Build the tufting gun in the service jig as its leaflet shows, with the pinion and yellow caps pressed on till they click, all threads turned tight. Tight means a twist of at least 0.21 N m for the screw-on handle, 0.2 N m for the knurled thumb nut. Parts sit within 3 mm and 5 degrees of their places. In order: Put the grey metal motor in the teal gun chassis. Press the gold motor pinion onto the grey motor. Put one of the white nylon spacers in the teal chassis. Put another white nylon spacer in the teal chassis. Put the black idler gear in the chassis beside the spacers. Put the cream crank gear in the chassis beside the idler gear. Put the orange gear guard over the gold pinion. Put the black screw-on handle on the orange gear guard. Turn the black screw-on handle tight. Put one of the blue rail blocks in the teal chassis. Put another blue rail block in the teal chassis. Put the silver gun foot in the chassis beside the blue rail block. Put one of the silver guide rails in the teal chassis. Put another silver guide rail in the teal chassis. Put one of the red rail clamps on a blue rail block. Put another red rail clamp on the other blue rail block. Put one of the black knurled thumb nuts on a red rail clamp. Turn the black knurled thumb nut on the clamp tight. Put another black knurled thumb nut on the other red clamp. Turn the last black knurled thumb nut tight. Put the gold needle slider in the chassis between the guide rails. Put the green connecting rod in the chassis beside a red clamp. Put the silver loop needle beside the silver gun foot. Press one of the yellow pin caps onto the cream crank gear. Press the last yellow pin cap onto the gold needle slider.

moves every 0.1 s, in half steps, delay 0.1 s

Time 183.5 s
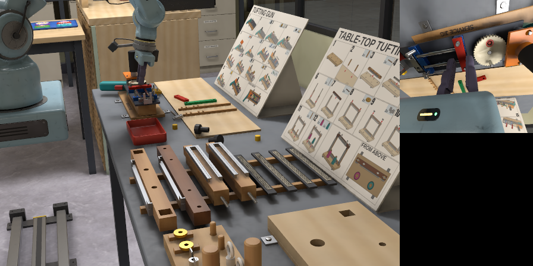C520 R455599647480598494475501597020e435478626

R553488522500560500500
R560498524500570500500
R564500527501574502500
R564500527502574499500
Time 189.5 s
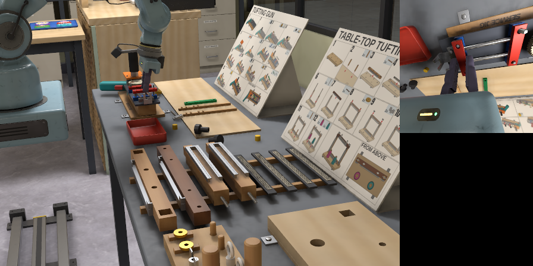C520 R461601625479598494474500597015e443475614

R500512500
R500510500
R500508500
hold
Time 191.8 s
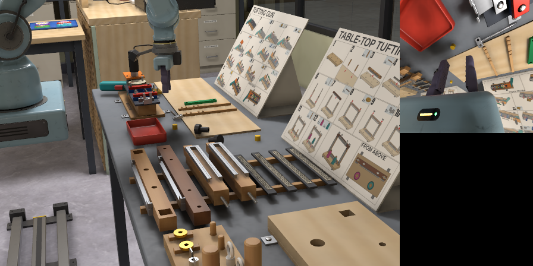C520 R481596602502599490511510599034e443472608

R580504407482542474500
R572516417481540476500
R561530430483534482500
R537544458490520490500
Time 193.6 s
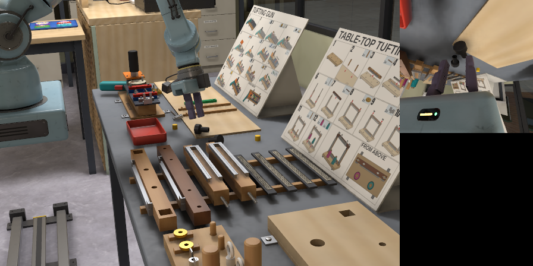C520 R501608579518594472544518588034e458489612

R500536500500496500500
R500530500500498500482
R499518498
R499506498
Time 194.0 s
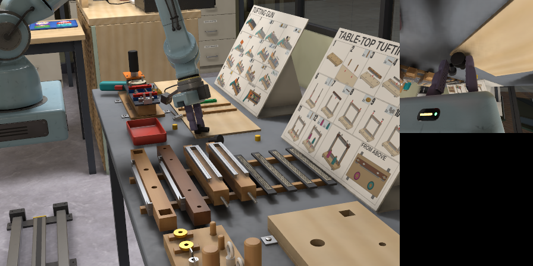C520 R501616578519594473540518590031e462494611

R498500497
hold
hold
hold
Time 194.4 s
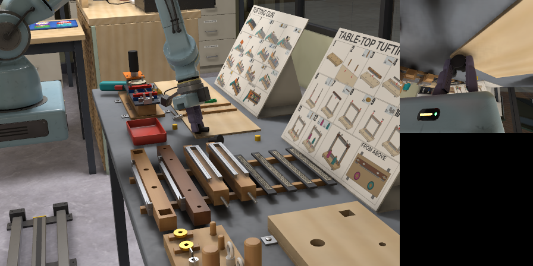C520 R501616578519594473540518590025e463494611

R500478500
R498452501
R496420505502500503500
R490402514504500509500
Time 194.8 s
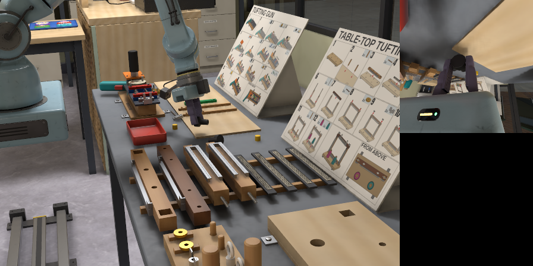C520 R501609578519594473540518590025e460490611

R468412541511498524500
R446434570520496540500
R433466589526496552500
R423488601529496560500
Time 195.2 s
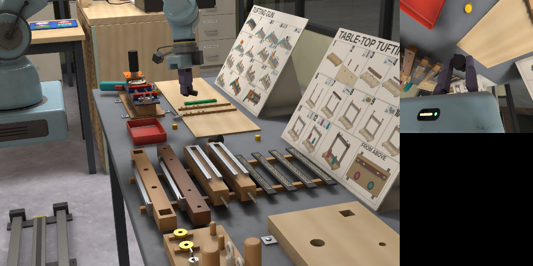C520 R493592589499599483535516592025e448476608

R419498606531498563500
R421498605531498563500
R421496605529498565500
R421496605529500565500
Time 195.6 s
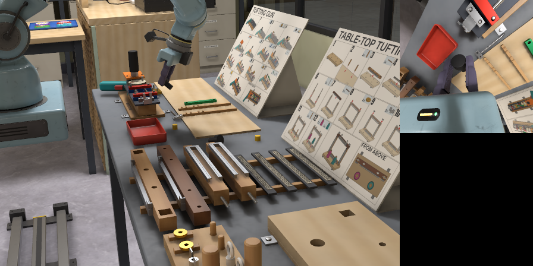C520 R475591611455589503528510596025e451477604

R421494605528500563500
R422492602527502564500
R425490599524502564500e546570517
R434492591523502559500e542572520
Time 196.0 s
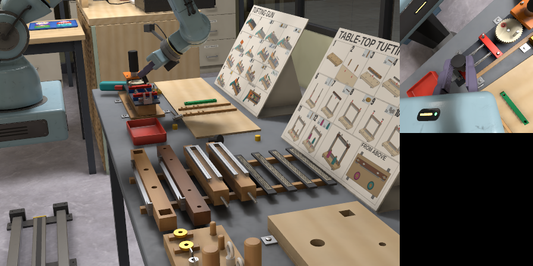C520 R458589633420557518525504597025e461488606

R449500571519502545500
R467508547511502531500
R482514524507502517500
R494516509
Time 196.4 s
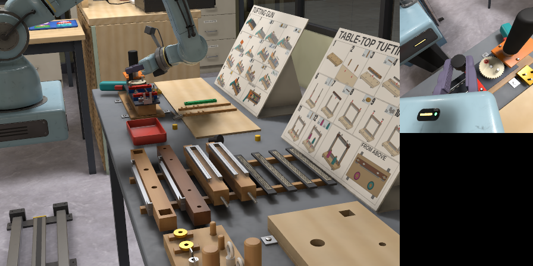C520 R448590646407528524525501597025e468501609

hold
hold
hold
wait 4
R500502500499500503500
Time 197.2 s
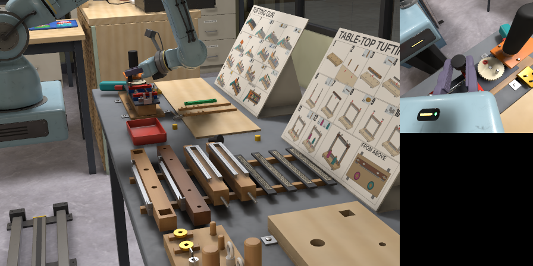C520 R448591647407527524525501597025e469504610

R501504502501500504500
R501508502501498504500
R500510500
R500512500
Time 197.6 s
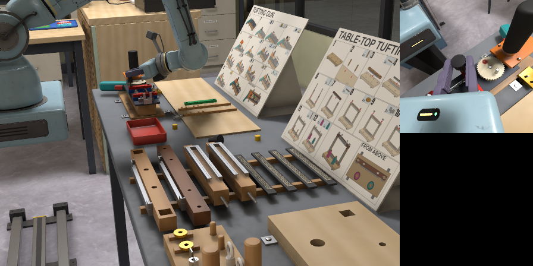C520 R448593647406525524525501597025e470506610

R500512500
R500512500
R500510500
R500512500
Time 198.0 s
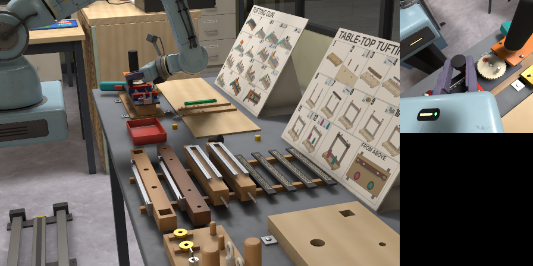C520 R448594647406524524525502597025e471508610

R500500500500500500500
hold
hold
hold
hold
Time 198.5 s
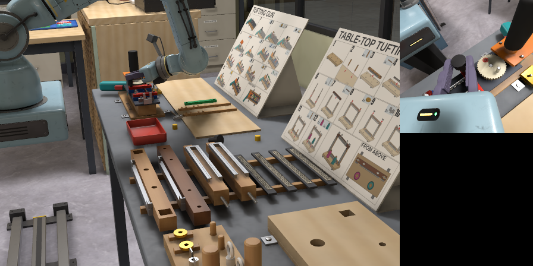C520 R448594647406524523525502597025e471508610

hold
R500500500502500499510
R500500500502500499508
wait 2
R500500500499500498500
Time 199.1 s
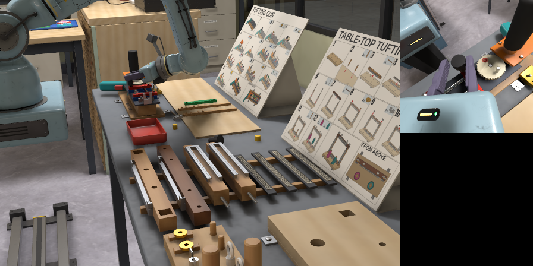C520 R448594647406524524525501597033e471508610

R501500502498500489500
R501500504495500482500
R498498504494502480500
R497498502493502478500
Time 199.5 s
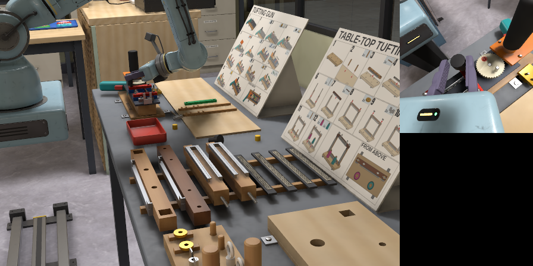C520 R449594647407529523525501597033e469505612

R498498501494500477500
R498498501494500477500
R500500500494500477500
R500500500493500478500
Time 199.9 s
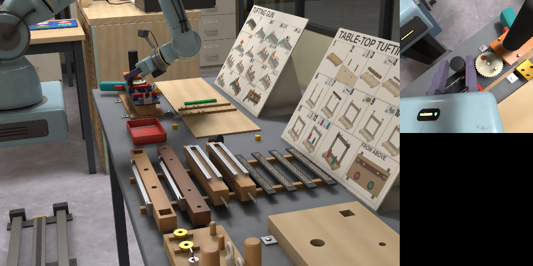C520 R448594648415547522526501597033e462497615

R498500501493500478500
R498498501494498477500
R494498499496474476500
R491500497496444476500
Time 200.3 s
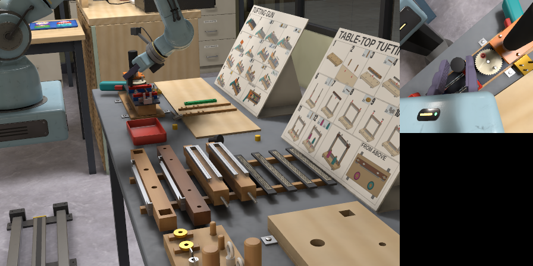C520 R448594648422560520526502597033e455490618

R488502496499422477500
R488500493503412476500
R489500491506406477500
R490500490509404477500
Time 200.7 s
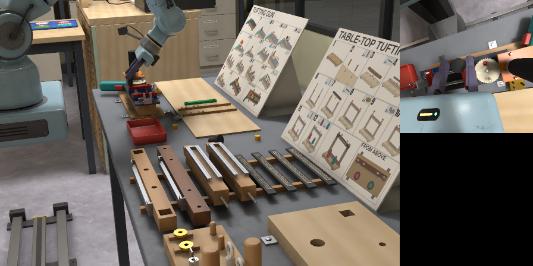C520 R446594647433573487482501598033e446487626

R494502487513404479500
R495500486516404484500
R498500487518404488500
R501500487522404490500e446462498
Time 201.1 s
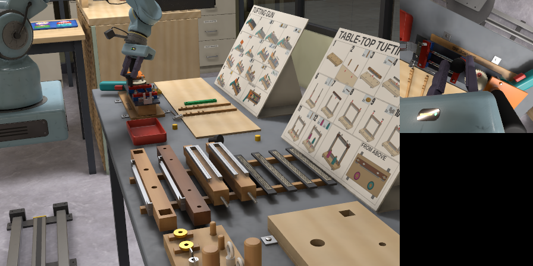C520 R444594644471585456417501556033e434481631

R504500488523404494500e453462488
R505500489522406497500
R506500491523406501500
R507498493522406507500
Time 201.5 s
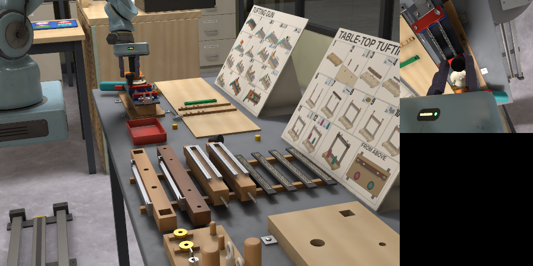C520 R445594641502592461400501496033e424473629

R510500493520406511500
R508500494519406514500
R508500494516410516500
R509500496510414518500
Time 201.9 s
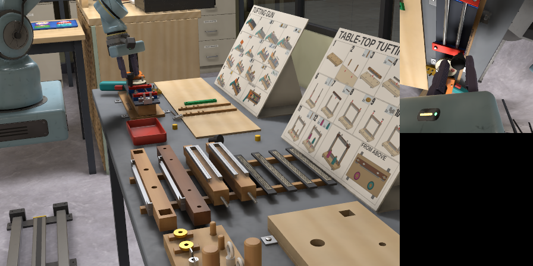C520 R447594640515598487434500425033e425468620

R511500498507420517500
R511498498505426518500
R509498499502436518500
R504500499501462512500
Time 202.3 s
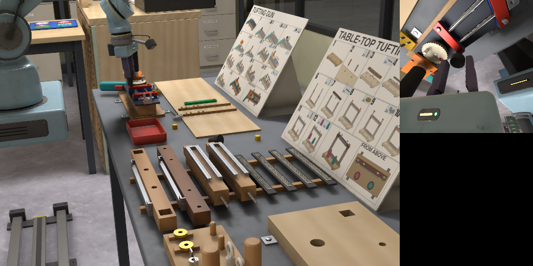C520 R448594639505600500490501401033e438468607

hold
hold
hold
hold
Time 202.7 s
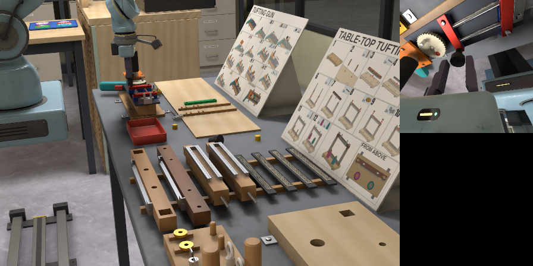C520 R449594639500600501507501400033e444470602

hold
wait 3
R502500503497500499485
R502500506
R501500504498500501500
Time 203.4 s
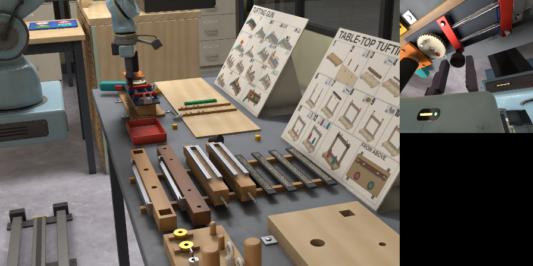C520 R449594639500600501506501400033e444470602

R497500499498508501500
R494502499498550501500
R488502501498594501500
R488502503500614500490
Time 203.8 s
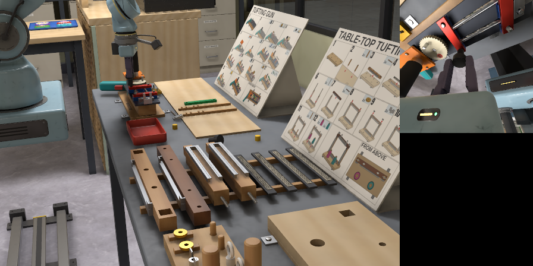C520 R449594640500600499491499400024e443470603

R488502508500618500500
R490502510499618503500
R493502512501618502500
R495502513501618502500
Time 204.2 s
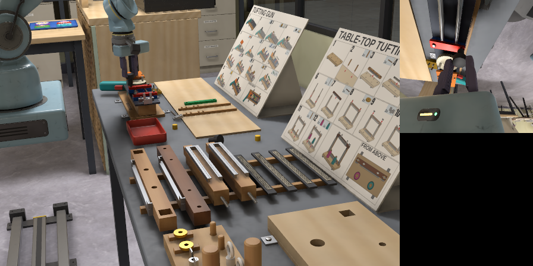C520 R446594641499600500417499444024e436468610

R497502514499618503500
R500502514499618503500
R505502514501620502500
R506502513501618502500
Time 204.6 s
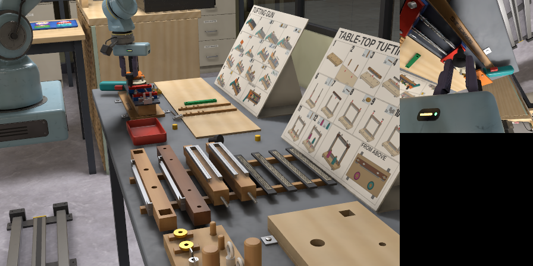C520 R446594644500600500404500530024e429468617

R511502512502618503500
R511502509502616503500
R513502505501616502500
R514502503503616501500
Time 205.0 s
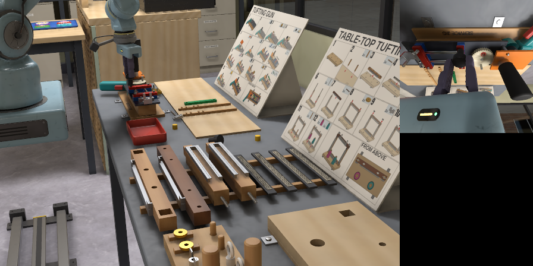C520 R448594646500600500464500593024e424468622

R514502500503616501500
R515502497503618501500
R513502494503620501500
R510502490502618499500
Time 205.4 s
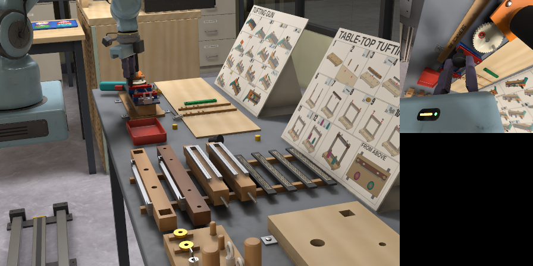C520 R450594646500600500550500587024e418470628

R509504489500616500500
R505504487500616500500e464518536
R503504486500618500500e461520539
R500504486500618500500e461522539
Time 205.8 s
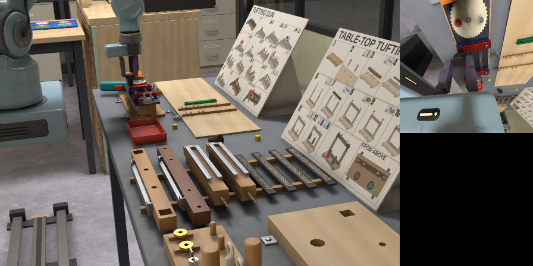C520 R452594644500600500597500526024e411473635

R495504486500618500500e462524540
R494504487500616500500
R490504490498610501500
R493504493498568501500
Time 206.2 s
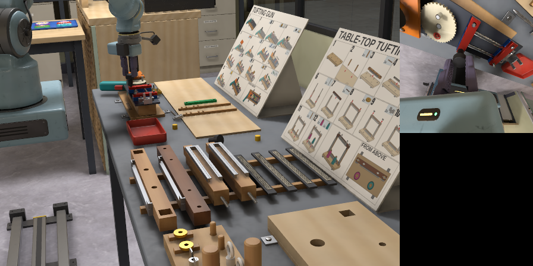C520 R451594641501600500574499432024e402477643

R498504497500522500500
R499504498
hold
R499504498498500501510
